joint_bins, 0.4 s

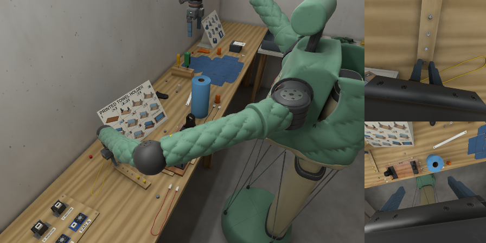R joints 119 44 -91 114 -63 98 -108, 630 -128 620, 0 0 -100, 0 -100 0, 110. L joints 84 49 -111 78 94 -73 13, 834 448 49, -16 5 -99, 27 96 0, 18. Torso joints 850. Base. Camera 146 1041 1098, 32 -67 -67, -90 -43 -1

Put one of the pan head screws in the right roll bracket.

128 128 128 129 128 128 128 255 125 127 128 126 127 131 127 42 129 128 128 128
